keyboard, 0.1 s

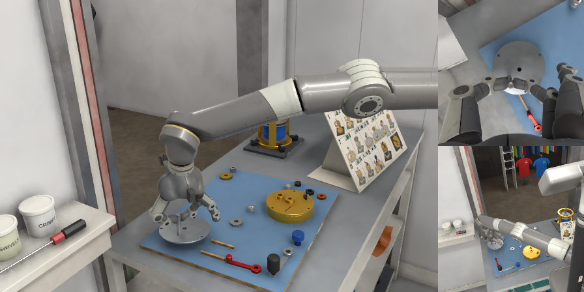R -131 633 934, -12 97 21, 86 0 51, 6, tips 0 -17 157, 30 99 175, 0 12 160, -30 96 176. Base. Camera 1522, -2 41 91, 100 4 0

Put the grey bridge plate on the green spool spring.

> d1 w1 x6 index 0 -2 0
